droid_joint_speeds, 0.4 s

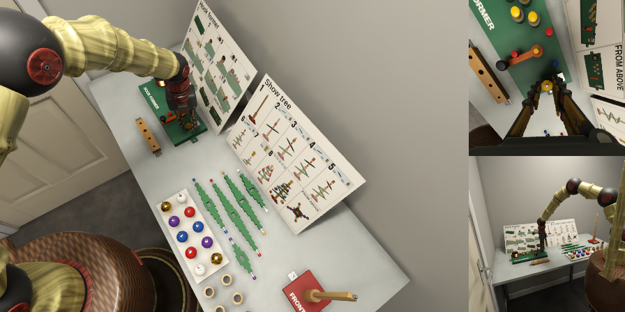R joints -22 28 33 79 0 40 143, 610 240 58, 0 0 -100, 85 -52 0, 24. Torso joints 244. Base. Camera 350 -272 877, 32 33 -89, 73 -69 1

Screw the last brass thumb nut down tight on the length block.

[0.00, 0.00, 0.00, 0.00, 0.02, 0.01, 0.03, 1.00, 0.000, 0.000, 0.000, 0.000]
